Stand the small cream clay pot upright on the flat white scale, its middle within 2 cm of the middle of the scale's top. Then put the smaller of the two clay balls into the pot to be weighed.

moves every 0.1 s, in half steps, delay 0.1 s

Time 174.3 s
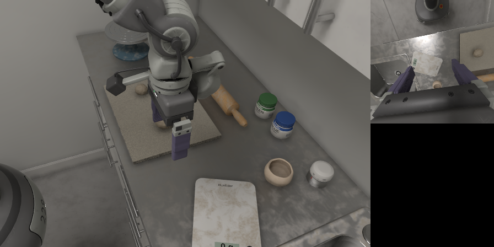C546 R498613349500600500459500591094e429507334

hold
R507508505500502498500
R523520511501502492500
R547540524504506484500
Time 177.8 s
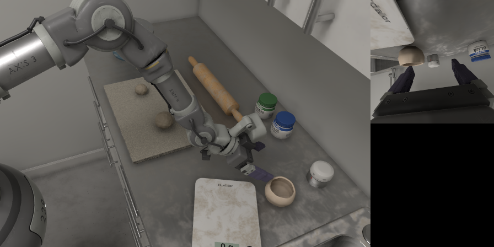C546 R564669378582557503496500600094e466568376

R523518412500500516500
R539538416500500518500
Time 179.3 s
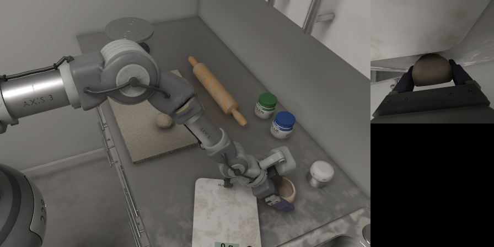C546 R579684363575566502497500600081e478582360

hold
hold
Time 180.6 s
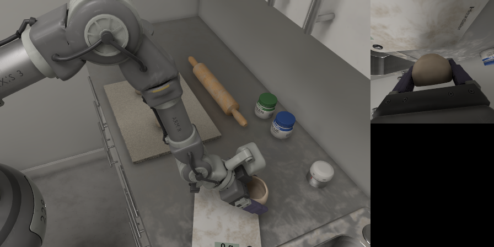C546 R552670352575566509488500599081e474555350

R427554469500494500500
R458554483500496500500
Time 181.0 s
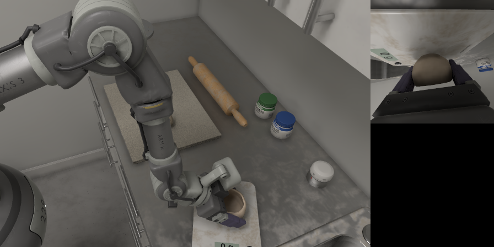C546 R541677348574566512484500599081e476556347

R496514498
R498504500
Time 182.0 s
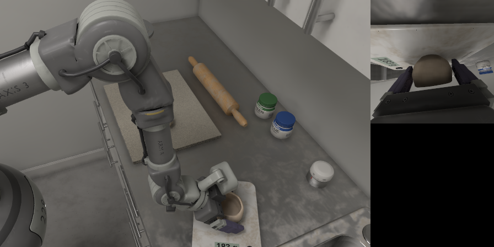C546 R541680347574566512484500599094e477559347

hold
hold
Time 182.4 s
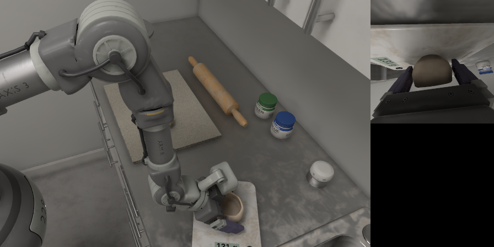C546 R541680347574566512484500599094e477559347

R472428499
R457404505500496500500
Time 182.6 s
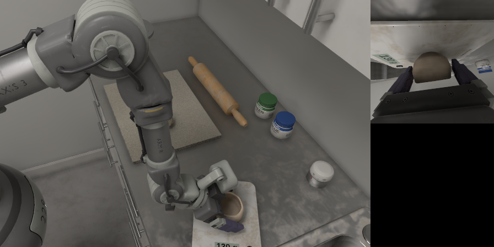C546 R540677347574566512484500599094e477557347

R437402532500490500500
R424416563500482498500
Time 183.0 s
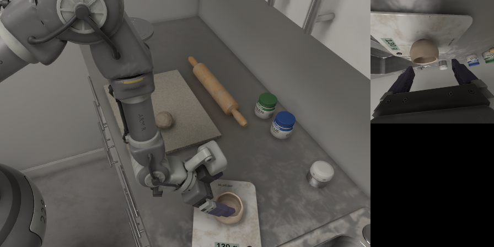C546 R531663352574566516479500598094e469544347

R410484626502470496500
R409494632502468496500
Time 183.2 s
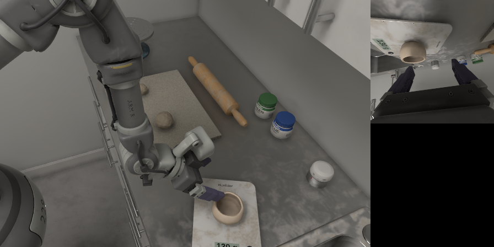C546 R524661361573565521472500596094e466540350

R409500634502466496500
R409502634502464496500
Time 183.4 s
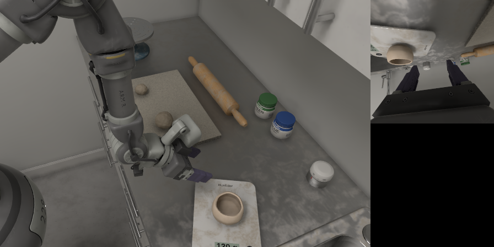C546 R517660370572564528464500593070e463539354

R409504634502462496500
R409504634502462496500
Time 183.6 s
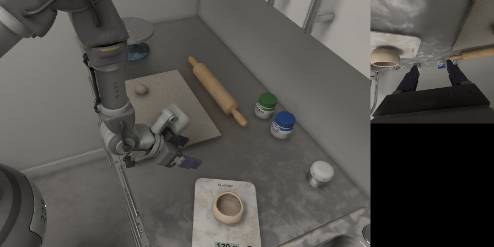C546 R511661380569563534456500590070e461539359

R409504634502462496500
R409504634502462496500
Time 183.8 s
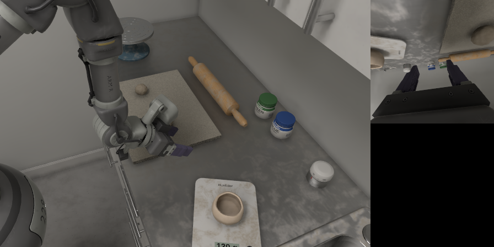C546 R504661391566562541447500585070e459540364

R409502634504462497500
R409502634504462497500
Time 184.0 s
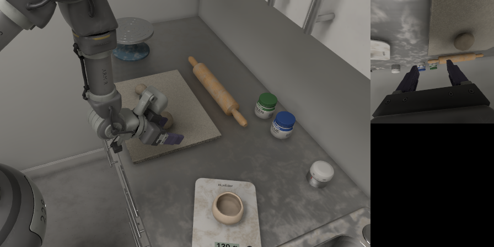C546 R497661401563562548439500579070e456541368

R407502633504462497500
R407502633504462497500
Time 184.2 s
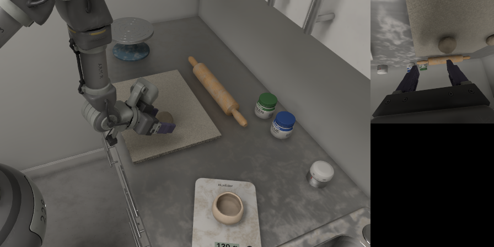C546 R490662411558560554432500573070e454541372

R407504631504464497500
R409504632504466499500e455516557
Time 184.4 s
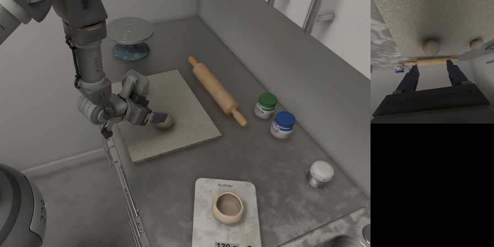C546 R483662421553559560425500566070e451542377

R411508632504468499500e455520557
R415512632502470498500
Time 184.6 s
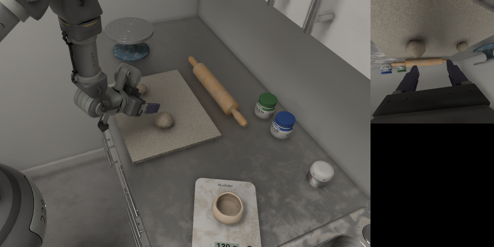C546 R477662431548558565419500559070e448544381

R426522628502474498500
R441526620502480498500
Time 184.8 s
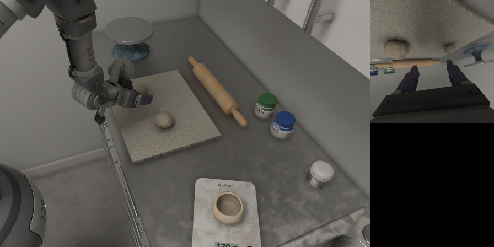C546 R470663441543558569415500553070e444545385

R460530594
R480526566
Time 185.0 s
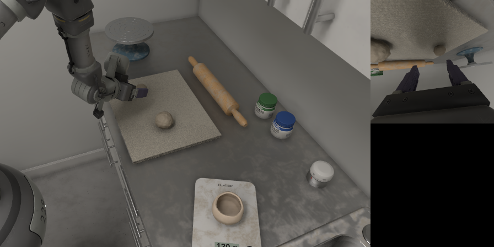C546 R466666450540557572412500548070e441548389

R492520535
R500510516
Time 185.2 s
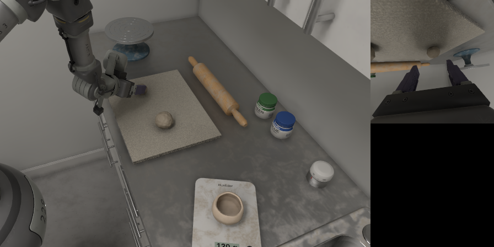C546 R464668455539557572412500547070e440551392

hold
hold
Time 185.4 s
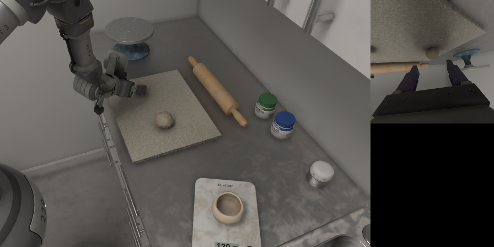C546 R464669456538557573412500547070e440553393

hold
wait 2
R506512515
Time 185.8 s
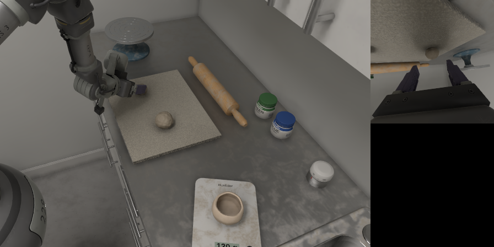C546 R464669456538557573411500547070e440553393

R514528530
R522544549
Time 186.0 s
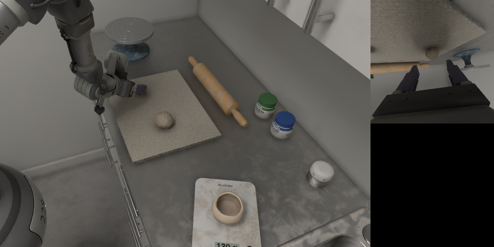C546 R464669457538557573412500547070e440553393

R525554558
R524548553
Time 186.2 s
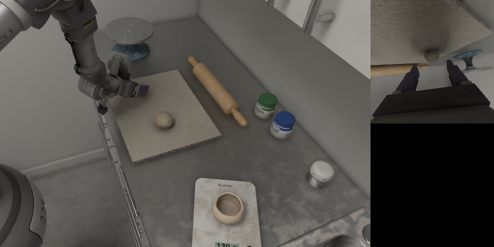C546 R466673461538557573412500547070e440557395

R519538543
R511524526
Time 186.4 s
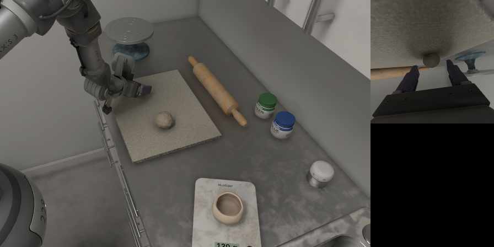C546 R468677465538557573412500547070e441562397

hold
R501504504
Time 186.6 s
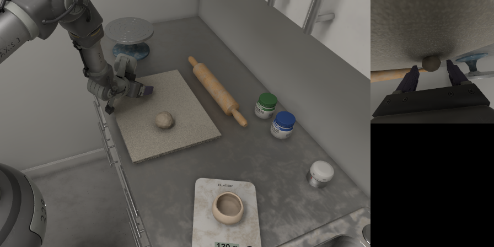C546 R469679467538557573412500547070e441565398

R500502500500498500468
R500500502
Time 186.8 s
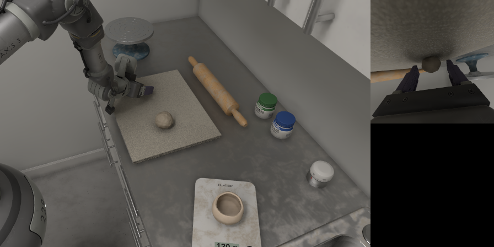C546 R469679468538557573412500547070e441565398

hold
hold
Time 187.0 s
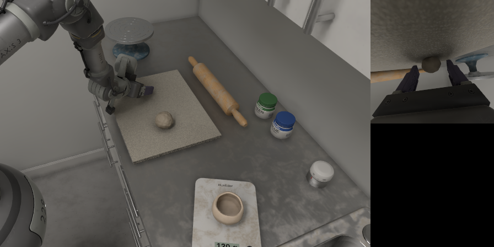C546 R469679468538557573411500546064e441566398

R500500500
hold
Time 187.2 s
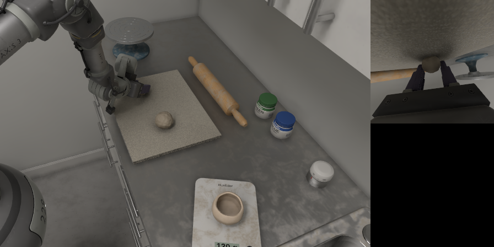C546 R469679468538557573411500546041e441566398

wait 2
R500482500
R502458496500502500500
R510424485500506500500
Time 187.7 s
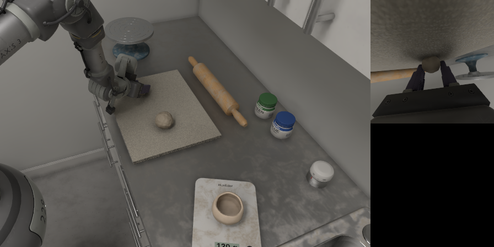C546 R469679468538557573411500546041e441565398

R520402466500512500500
R538400436500518500500
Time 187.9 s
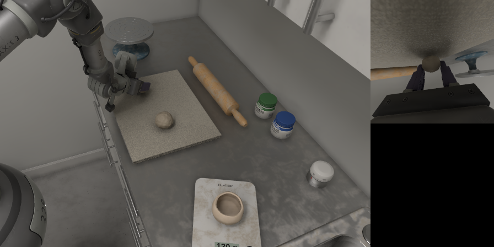C546 R469675467538557573412500547041e441562397

R556414408500524500500
R569440384500526500500
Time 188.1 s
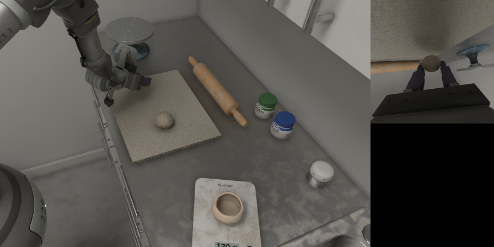C546 R471667464541557571413500550041e440554394

R577462369500528500500
R582480361500530500500
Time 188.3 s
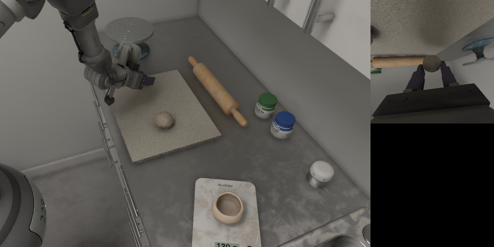C546 R476661456545557568417500555041e441548390

R582490359500532500500
R584494357500532500500
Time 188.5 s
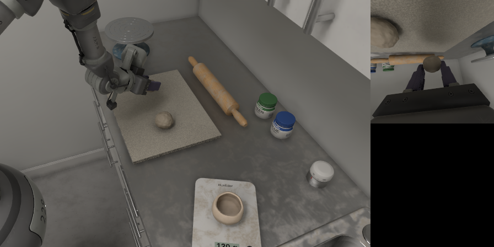C546 R482659446550557565421500561041e443545386

R582496357498532500500
R582494357498534500500
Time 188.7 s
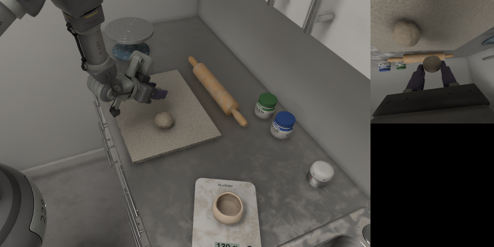C546 R488659436555557561426500567041e446543382

R582494357498534500500
R580496357500534500500
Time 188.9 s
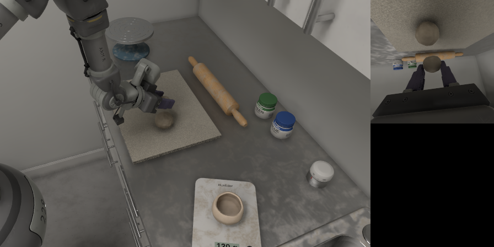C546 R495658425560557556432500573041e449542378

R583496355500534500500
R581496355500534500500
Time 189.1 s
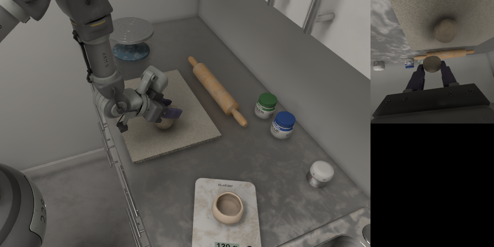C546 R501658414565557550439500579041e452541374

R580496357500534500500
R578496357500534500500
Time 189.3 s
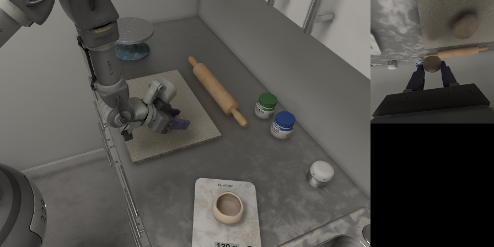C546 R507658404569558544446500584041e455541370

R578496357500534502500
R581496355498532502500
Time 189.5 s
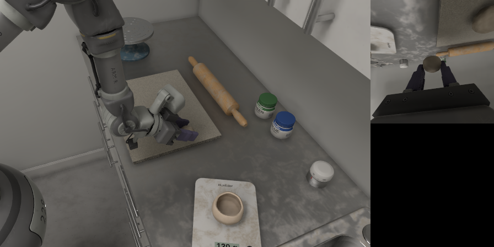C546 R513658393572558538453500588041e458540366

R578494357498530500500
R578494357498530500500
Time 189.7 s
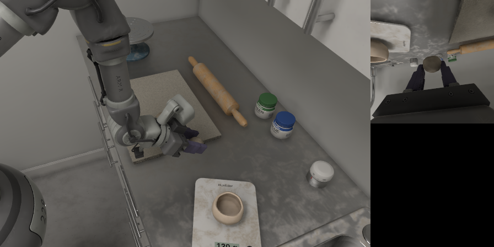C546 R519658382575558532461499592041e461540361

R576498358500528500500
R576508360500528500500
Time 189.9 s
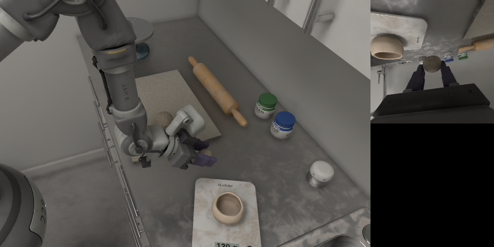C546 R525657372577558526468500595041e463540356

R571520368500524500500
R555540396500518500500
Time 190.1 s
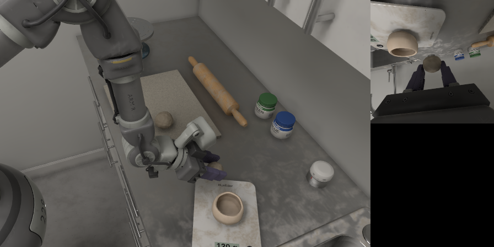C546 R531657361579558520475500597041e466541351

R537552428500512500500
R519552462
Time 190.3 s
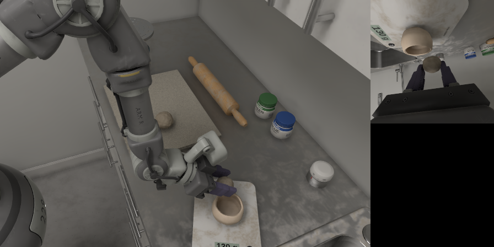C546 R536660352580558516481500598041e469543347

R506544483
R501528494
